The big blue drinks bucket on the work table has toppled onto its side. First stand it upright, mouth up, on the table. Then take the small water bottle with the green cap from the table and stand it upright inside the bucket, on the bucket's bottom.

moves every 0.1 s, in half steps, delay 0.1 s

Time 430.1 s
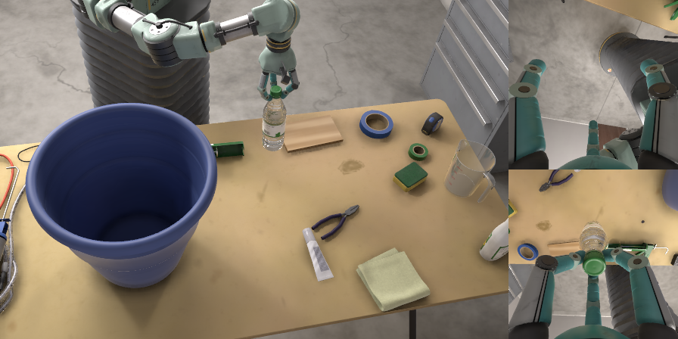C552 R529758517505600494405507530018t500481645i519511646m491505645e459720517 L527736637500600500445500417142t500582647i571459647m429459647e540699703

R434384450494484497500
R434386450495484495500
R434384452495484495500
R434384450493484495500
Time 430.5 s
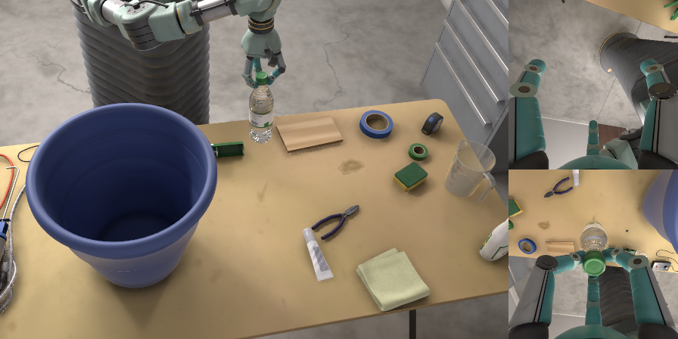C552 R518739508508599492403510520018t500481645i519511646m491506645e448707516 L526736637500600500445500417142t500582647i571459647m429459647e540699703

R434384452492484497500
R432388450492482497500
R430392450494482497500
R423404445492480499500
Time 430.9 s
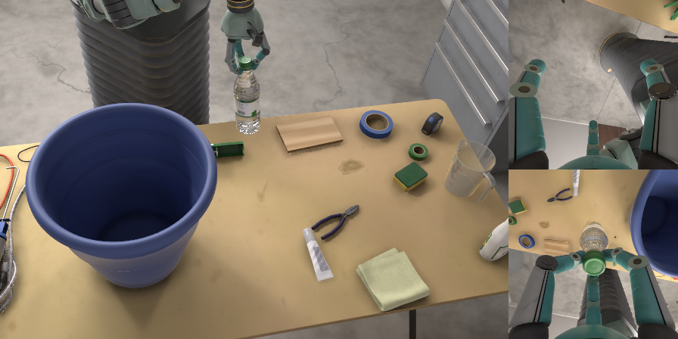C552 R507720498512599489401513509018t500481645i519511646m491506645e439694519 L526736637500600500445500417142t500582647i571459647m429459647e540699703

R417416442492478501500
R408434436492474503500
R400446433493470505500i465478471m531487475
R397466431493470507500
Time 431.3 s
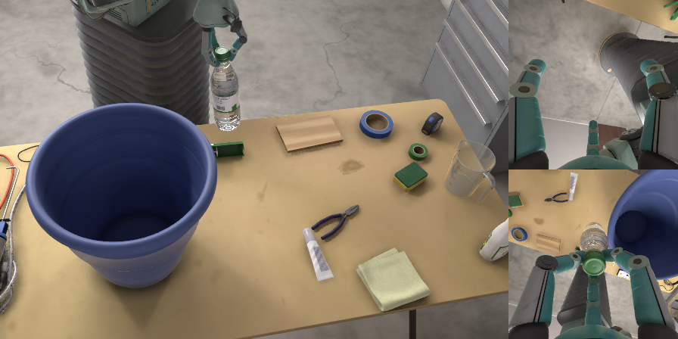C552 R492707487512598487401511494018t500481645i519511646m491506645e430686521 L526736637500600500445500417142t500582647i571459647m429459647e540699703

R397482431493470509500e452498485
R402506436495472509500e447512474
R409528441499474510500
R418554450503480508500
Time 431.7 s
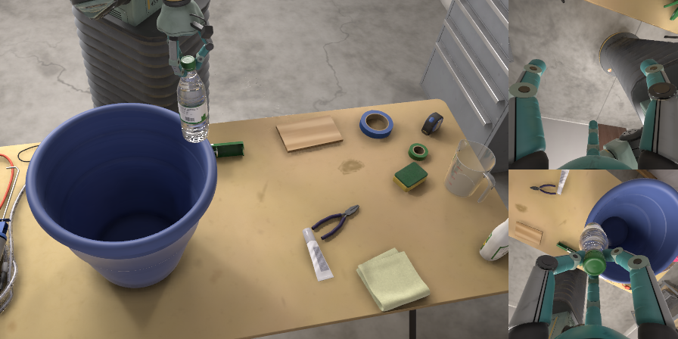C552 R475708475509599486403506476018t500481645i519511646m491506645e419687517 L526736637500600500445500417142t500582647i571459647m429459647e540699703

R426576455507484509500
R433594462509488507500
R436604465511488508500
R440606467511490508500
